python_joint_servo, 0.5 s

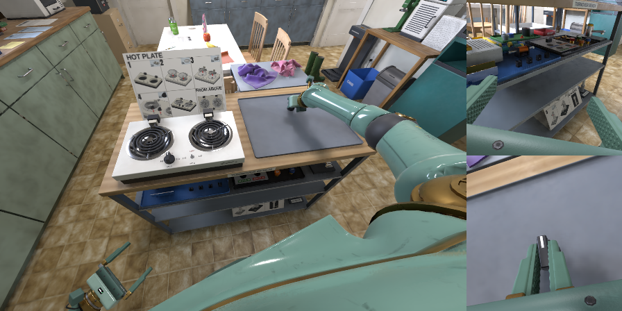R joints 59 54 -56 53 65 -40 -146, 656 -582 851, 67 -23 -71, -33 -94 0, 11. L joints -9 26 0 67 151 -85 68, 322 258 685, 49 -86 -13, -87 -47 -17, 110. Torso joints 306. Base. Head -24 53. Camera 146 -30 1334, 55 -24 -80, -40 -92 0
right.servo_j([1.031, 0.936, -0.969, 0.922, 1.136, -0.700, -2.550])
right.gripper.move(0.011)
left.servo_j([-0.160, 0.450, 0.000, 1.172, 2.630, -1.484, 1.183])
left.gripper.move(0.110)
torso.move(0.306)
base.move(0.000, 0.000, 0.000)
head.move(-0.413, 0.922)

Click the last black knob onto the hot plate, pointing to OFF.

right.servo_j([1.006, 1.070, -0.955, 1.420, 1.018, -1.013, -2.089])
right.gripper.move(0.000)
